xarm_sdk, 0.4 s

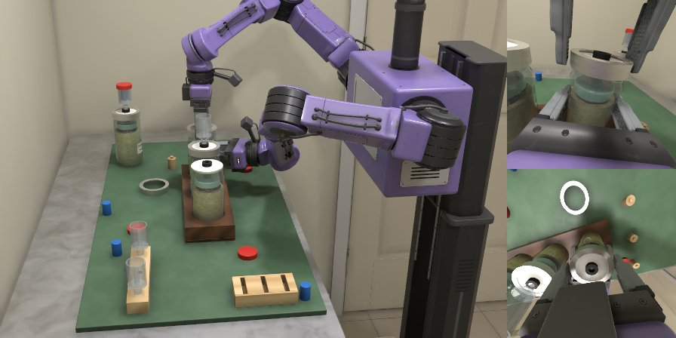R 493 -187 175, 0 0 -100, -13 -99 0, 80. L 495 -189 105, 94 -32 -10, -32 -95 0, 73. Base. Camera 584 1337 735, -13 -91 -40, -99 14 1
right.set_servo_cartesian([492.7, -187.4, 174.9, 179.8, 0.0, -7.3])
right.set_gripper_position(723)
left.set_servo_cartesian([495.5, -188.8, 104.6, -179.9, -84.0, -18.9])
left.set_gripper_position(665)
base.move(0.0, 0.0, 0.0)

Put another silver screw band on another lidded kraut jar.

right.set_servo_cartesian([493.3, -187.2, 174.7, 179.8, 0.0, -6.3])
right.set_gripper_position(578)
left.set_servo_cartesian([496.0, -189.0, 104.5, -179.5, -84.0, -19.2])
left.set_gripper_position(582)
